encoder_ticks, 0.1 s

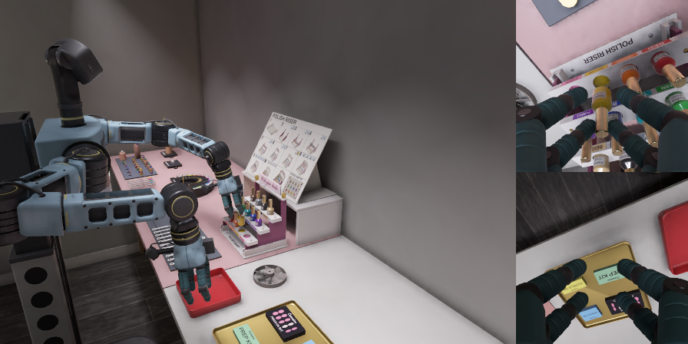R joints 82 126 -87 128 -91 78 112, 265 -505 940, 12 -4 -99, 34 94 0, 28, tips 19 -22 131, 19 22 131, -19 22 131, -19 -22 131. L joints 83 3 -91 75 -108 77 141, 519 -79 901, 24 -9 -97, 39 92 1, 26, tips 18 21 131, 19 -21 131, -19 -13 132, -19 13 132. Torso joints 679. Base. Camera 108 -1176 1458, 39 86 -33, 91 -42 -1
2981,3482,1061,3502,1011,2934,3322,28,19,-22,131,19,22,131,-19,22,131,-19,-22,131,2996,2086,1011,2902,820,2928,3650,26,18,21,131,19,-21,131,-19,-13,132,-19,13,132,679,0,0,2048

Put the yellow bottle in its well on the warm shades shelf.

2982,3482,1060,3502,1011,2934,3321,28,19,-22,131,19,22,131,-19,22,132,-19,-21,132,2979,2085,1001,2894,806,2905,3652,26,18,21,131,19,-21,131,-19,-6,130,-19,6,130,679,0,0,2048
